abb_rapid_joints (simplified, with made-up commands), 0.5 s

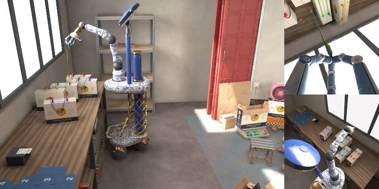R joints -80 19 -85 65 34 71 -39, 563 195 580, 64 24 -73, 50 58 64, 0, tips 0 -7 133, 6 5 134, -5 3 134. Torso joints 572. Base. Camera -55 2855 1039, -5 -93 -36, -100 6 -1
MoveAbsJ [-79.9,19.3,-85.4,64.8,33.7,70.5,-38.8], v10, fine, tool0;
g_MoveTo 0.0;
Set_thumb [0.0,-7.4,133.0];
Set_index [6.5,4.6,134.3];
Set_middle [-4.9,2.8,133.8];
Set_torso [572.2];
Set_base [0.0,0.0,0.0];

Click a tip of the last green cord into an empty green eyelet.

MoveAbsJ [-81.2,21.3,-77.7,62.1,36.3,68.5,-42.5], v300, fine, tool0;
g_MoveTo 0.2;
Set_thumb [0.0,-0.1,128.2];
Set_index [-3.3,-2.0,126.4];
Set_middle [4.4,-2.8,126.0];
Set_base [0.1,0.0,0.0];
